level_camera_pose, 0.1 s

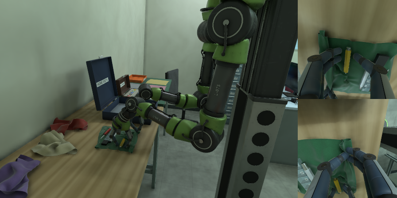R -46 508 978, 14 99 -4, 98 -14 -17, 0, tips 0 -5 146, 12 4 148, -12 4 147. L -116 518 831, 1 100 5, -99 0 12, 28, tips 0 23 146, 12 -22 147, -12 -22 147. Base. Camera 1356, 1 31 95, 100 -5 0
R488627495514599496598486483000t500500500i500500500m500500500 L471630458501600505401500512028t500500500i500500500m500500500 B500500500

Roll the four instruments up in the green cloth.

Rt500531479i500474485m500476486 L471629458501600505401500512028i500499500
